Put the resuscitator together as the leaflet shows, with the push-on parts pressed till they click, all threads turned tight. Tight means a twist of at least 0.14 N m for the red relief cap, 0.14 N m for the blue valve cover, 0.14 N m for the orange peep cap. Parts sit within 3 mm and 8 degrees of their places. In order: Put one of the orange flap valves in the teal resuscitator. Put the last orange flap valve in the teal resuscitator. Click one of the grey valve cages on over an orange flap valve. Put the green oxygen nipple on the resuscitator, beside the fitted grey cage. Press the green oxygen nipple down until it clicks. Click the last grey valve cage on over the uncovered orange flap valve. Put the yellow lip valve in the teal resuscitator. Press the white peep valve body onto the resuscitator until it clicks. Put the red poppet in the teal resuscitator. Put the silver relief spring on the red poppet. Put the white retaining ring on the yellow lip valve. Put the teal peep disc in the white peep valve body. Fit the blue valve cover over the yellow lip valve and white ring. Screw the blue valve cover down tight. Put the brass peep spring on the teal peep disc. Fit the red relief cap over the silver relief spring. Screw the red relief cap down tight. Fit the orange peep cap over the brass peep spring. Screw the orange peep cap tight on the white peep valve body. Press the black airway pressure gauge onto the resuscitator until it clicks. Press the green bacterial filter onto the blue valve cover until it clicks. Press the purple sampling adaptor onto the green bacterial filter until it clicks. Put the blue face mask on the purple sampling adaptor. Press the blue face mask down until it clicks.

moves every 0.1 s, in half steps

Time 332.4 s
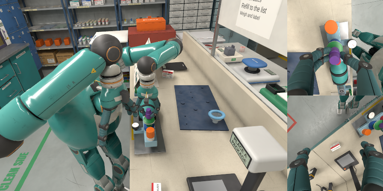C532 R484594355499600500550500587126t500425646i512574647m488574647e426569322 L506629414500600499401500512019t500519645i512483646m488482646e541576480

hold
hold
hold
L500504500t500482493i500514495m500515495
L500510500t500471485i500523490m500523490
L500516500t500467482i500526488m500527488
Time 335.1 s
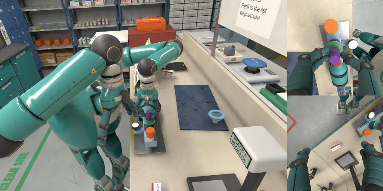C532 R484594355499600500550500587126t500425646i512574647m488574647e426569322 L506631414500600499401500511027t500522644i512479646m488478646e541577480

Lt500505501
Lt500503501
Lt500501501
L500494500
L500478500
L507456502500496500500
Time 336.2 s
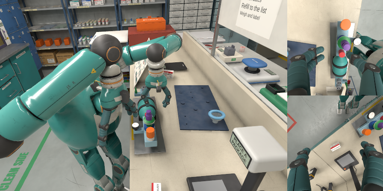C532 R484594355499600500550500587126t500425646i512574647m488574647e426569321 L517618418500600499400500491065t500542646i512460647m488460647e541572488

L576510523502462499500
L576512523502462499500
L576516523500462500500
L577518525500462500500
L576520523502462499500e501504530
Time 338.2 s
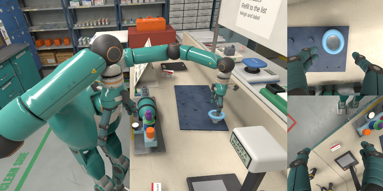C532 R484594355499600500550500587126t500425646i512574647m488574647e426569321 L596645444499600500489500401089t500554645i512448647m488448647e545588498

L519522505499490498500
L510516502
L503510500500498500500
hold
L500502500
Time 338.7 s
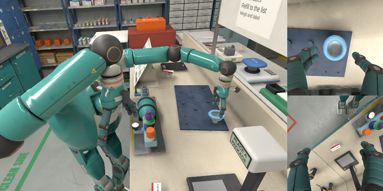C532 R484594355499600500550500587126t500425646i512574647m488574647e426569321 L599649444500600500494500400089t500554645i512448647m488448647e545590496

hold
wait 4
L500508500500498500500
L502516499
L500528500
L500534500t500492500i500504500m500504500
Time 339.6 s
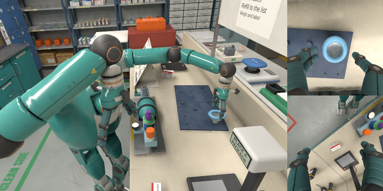C532 R484594355499600500550500587126t500425646i512574647m488574647e426569321 L599652445500600500495500400089t500554645i512448647m488448647e545592496

L500532500t500491500i500505500m500505500
L500522500t500493500i500505500m500505500
L500510500t500499500i500505500m500505500
Li500505500m500505500
L500502500i500505500m500505500
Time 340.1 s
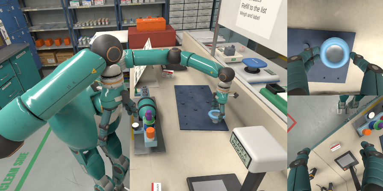C532 R484594355499600500550500587126t500425646i512574647m488574647e426569321 L599657445500600500495500400075t500546646i512454647m488454647e545594496

Lt500498500i500505500m500505500
Lt500502500i500505500m500501500
Lt500499500i500501500m500501500
Lt500493500i500503500m500504500
Lt500488500i500506500m500508500
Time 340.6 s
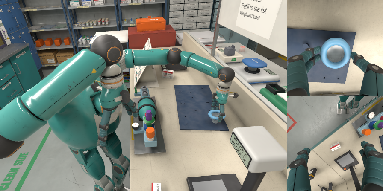C532 R484594355499600500550500587126t500425646i512574647m488574647e426569321 L599657445500600500495500400073t500547646i512458647m488457647e545594496

L500496500t500488499i500507499m500509499
L500484500t500488499i500509499m500510499
L493468498t500488499i500510499
L468452490500498500500
L438442481500496500500
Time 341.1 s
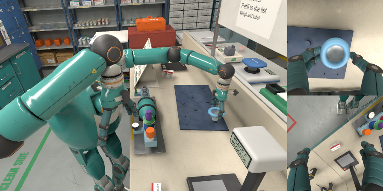C532 R484594355499600500550500587126t500425646i512574647m488574647e426569321 L596651443500600500495500400070t500546646i512459646m488458646e545591498

L419438476
L410440473500496500500e493456526
L409442471
L406444471501496502500
L406448471501496502500
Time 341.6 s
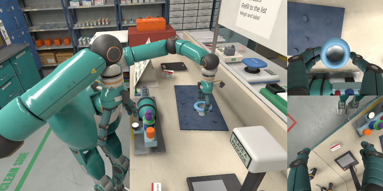C532 R484594355499600500550500587126t500425646i512574647m488574647e426569321 L576637437501600499498499400070t500546646i512459646m488458646e543581504

L406446471
L403446470498496501500
L405450469
L405452469501496502500
L405452469501496502500
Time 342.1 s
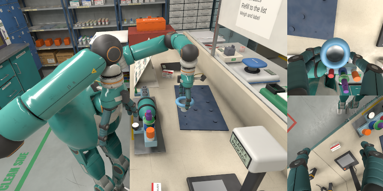C532 R484594355499600500550500587126t500425646i512574647m488574647e426569321 L547622428501600500502500400070t500546646i512459646m488458646e542573501

L405452469501496502500
L403452470500496500500
L402456469500496500500e484460459
L402458469
L410464473500496503500
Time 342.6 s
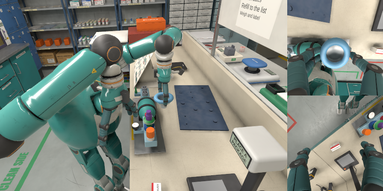C532 R484594355499600500550500587126t500425646i512574647m488574647e426569322 L524611420501600500505500400070t500546646i512459646m488458646e538563490

L424472477
L444482482
L461492488500498500500
L475500492
L488504495
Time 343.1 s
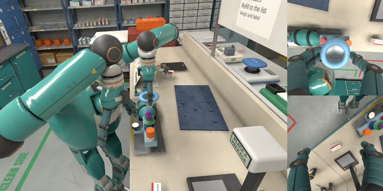C532 R484594355499600500550500587126t500425646i512574647m488574647e426569321 L508605415500600500508500400070t500546646i512459646m488458646e535559482

L496504498
hold
L500500500
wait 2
L500508500498498501500
L500516503494498502500
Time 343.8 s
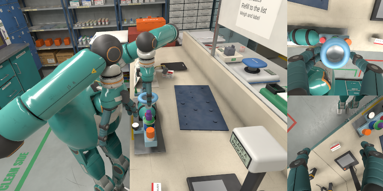C532 R484594355499600500550500587126t500425646i512574647m488574647e426569321 L506607414500600499508499400070t500546646i512459646m488458646e535559482

L501522504491498502500
L501520504493496501500
L500520503
L500520500498500501500
L499518498
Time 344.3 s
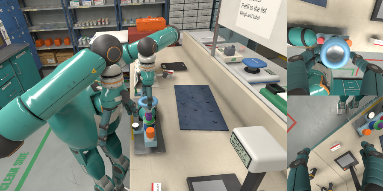C532 R484594355499600500550500587126t500425646i512574647m488574647e426569321 L506612415499600495510495401070t500546646i512459646m488458646e537562485

L500516500
L500516500
L500514500
hold
L500502500
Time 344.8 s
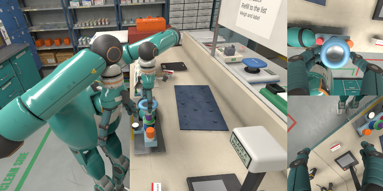C532 R484594355499600500550500587126t500425646i512574647m488574647e426569321 L507616414499600494510494401070t500545646i512459646m488458646e538564485

hold
hold
L500500500500498500500t500494500i500504500m500505500
Lt500499500i500501500m500500501
Lt500502500i500498500m500498500
L500498500t500503500i500497500m500497500
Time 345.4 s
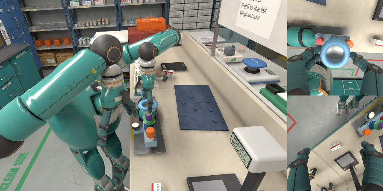C532 R484594355499600500550500587126t500425646i512574647m488574647e426569321 L507616414499600494511495401073t500547646i512458646m488457647e538564485

L500488500
L498480501t500495500i500505500m500504500
L498476501t500487500i500512500m500512500
L500476500i500512500
L500484500500502500500t500489500i500511500m500512500
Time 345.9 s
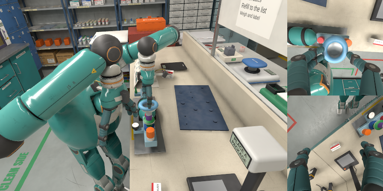C532 R484594355499600500550500587126t500425646i512574647m488574647e426569321 L506610415499600494511494401054t500537646i512467647m488465647e537562485

Lt500495500i500505500m500505500
Lt500495500i500504500m500505500
Lt500499500i500501500m500501500
Lt500485496i500511497m500512497
Lt500497500i500501500m500502500
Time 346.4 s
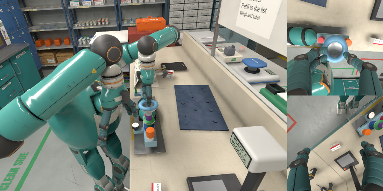C532 R484594355499600500550500587126t500425646i512574647m488574647e426569321 L506610415499600494510494401040t500530645i512473646m488472646e537562485

Lt500489497i500508498m500509498
L500506500t500504501i500496501m500496501
L500512500t500504501
L499514498
L499514498
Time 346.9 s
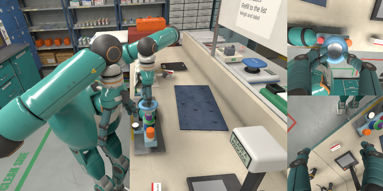C532 R484594355499600500550500587126t500425646i512574647m488574647e426569322 L506612415499600494510494401037t500528645i512474646m488474646e537562485

L500520497i500498501
L500524497m500498501
L502526499i500498502
L500528497501500502500m500497502
L500528497i500497503
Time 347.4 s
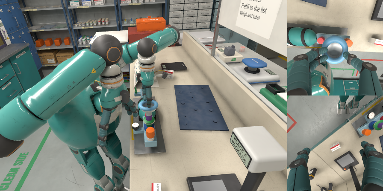C532 R484594356499600500550500587126t500425646i512574647m488574647e426569322 L506612415499600496510496401039t500529645i512473645m488473645e537562485

L500530500501500502500
Li500496504m500496503
L500530500500500500500t500501501
hold
Lm500495503
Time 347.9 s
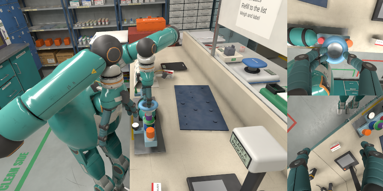C532 R484594355499600501550500587126t500425646i512574647m488574647e426569321 L506612415500600496510497401038t500529645i512474646m488474646e537562484

Li500495504
L502526499501500502500i500494503m500494502
L502522499503500503500m500494502
L500516500503500503500i500493503
L501510502503500500500t500504501i500491503m500491502
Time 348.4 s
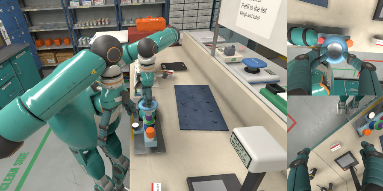C532 R484594355499600501550500587126t500425646i512574647m488574647e426569321 L506612414499600499510499400039t500528645i512473647m488472647e537562483

L500498503t500505500i500490502m500491501
L500480503t500506501i500489502m500491501
L498446504t500511500i500482499m500490499
L495418512t500517500i500485498m500487499
L480422539t500522500i500482498m500481499
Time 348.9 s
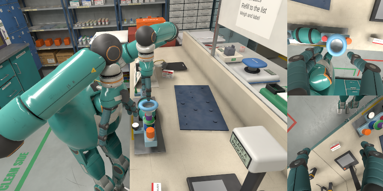C532 R484594355499600500550500587126t500425646i512574647m488574647e426569321 L505599417500600499510499400072t500544646i512453648m488456648e535557483

L466440566t500525499i500480498m500477499
L464458573t500526499i500476499m500474499
L466468566t500517500i500481499m500481499
L477478547t500511499
L484484531i500497500
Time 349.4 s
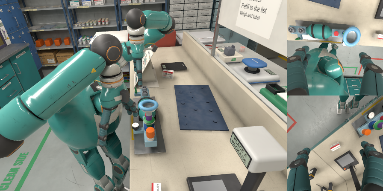C532 R484594355499600500550500587126t500425646i512574647m488574647e426569322 L497589433500600499510499400126t500574646i512426646m488426646e532551496

L490492519
L493496511t500501500
hold
L501500502
hold
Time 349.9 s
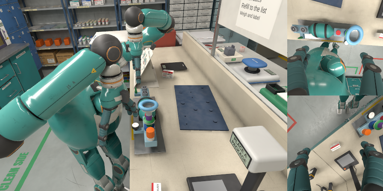C532 R484594355499600500550500587126t500425646i512574647m488574647e426569321 L495588435499600499510499400126t500575645i512426647m488426646e532550497

hold
hold
hold
hold
hold
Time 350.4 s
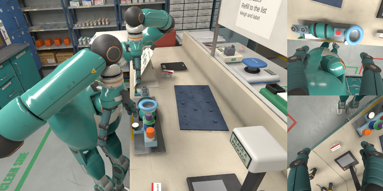C532 R484594355499600500550500587126t500425646i512574647m488574647e426569321 L495588435499600499510499400126t500575645i512426647m488426646e532550498

hold
hold
hold
hold
hold
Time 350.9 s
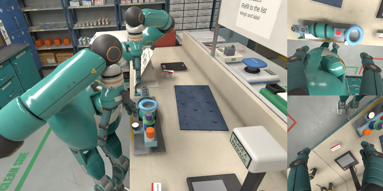C532 R484594355499600500550500587126t500425646i512574647m488574647e426569321 L495588435499600499510499400126t500575645i512426647m488426646e532550498

done
